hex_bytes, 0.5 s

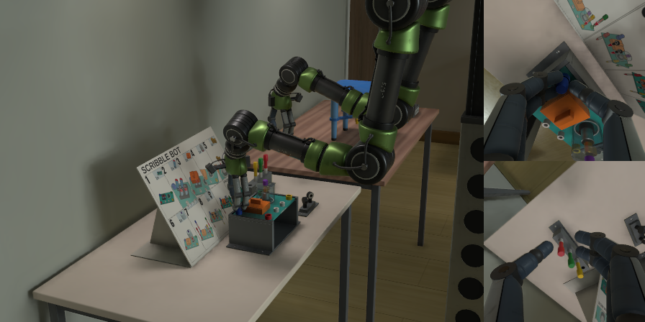R 115 634 2142, 0 100 0, 57 0 -82, 28, tips 0 -24 146, 12 22 146, -12 22 147. L -28 702 1695, 4 99 -11, -33 11 94, 9, tips 0 14 143, 12 -10 145, -12 -14 146. Base. Camera 1579, -1 32 95, 100 2 0

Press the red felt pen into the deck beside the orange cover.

63E78D953800800800C608008008008008008008008008008BA77765782788A936C3B8008488138007AA80A8007C7806800800800
